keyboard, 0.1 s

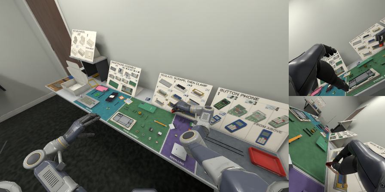R 239 595 531, -42 80 44, -75 -57 33, 0, tips 15 40 124, 17 49 125, 6 44 65, -10 41 58, -21 39 53. L -282 488 310, 51 57 65, -35 82 -45, 96, tips 15 12 123, 21 -106 124, 4 -106 125, -13 -107 122, -28 -104 102. Base. Head 0 40. Camera 664, 0 65 76, 100 0 0

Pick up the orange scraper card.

R> r1 ring 0 1 -1
